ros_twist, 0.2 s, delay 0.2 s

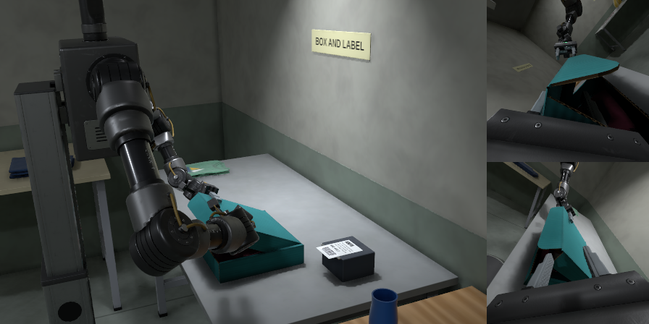R 336 -157 197, 20 94 -28, 70 6 71, 57. L 359 73 145, 5 -100 6, -43 -8 -90, 50. Base. Camera -38 -1381 781, 31 90 -30, 94 -34 -4

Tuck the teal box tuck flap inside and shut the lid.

right_twist: {linear: {x: -0.022, y: 0.057, z: 0.028}, angular: {x: -0.31, y: 0.31, z: -0.21}}
right_gripper: {position: 0.053}
left_twist: {linear: {x: 0.000, y: 0.000, z: 0.000}, angular: {x: 0.00, y: 0.00, z: 0.00}}
left_gripper: {position: 0.048}
cmd_vel: {linear: {x: 0.000, y: 0.000}, angular: {z: 0.00}}
